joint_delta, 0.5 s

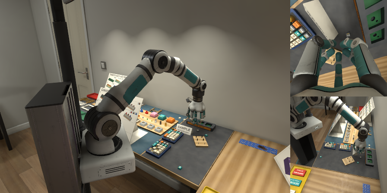R joints -23 47 76 0 58 70, 657 253 87, 0 0 -100, 68 -73 0, 23, tips 0 -22 145, 18 -6 145, 11 15 145, -11 15 145, -17 -6 145. Torso joints 667. Base. Camera 55 -645 644, 26 90 -34, 96 -28 -2

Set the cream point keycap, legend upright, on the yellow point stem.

R499500500499500502505t500500501i504499501m502502501r498503501l497499501 B498506500
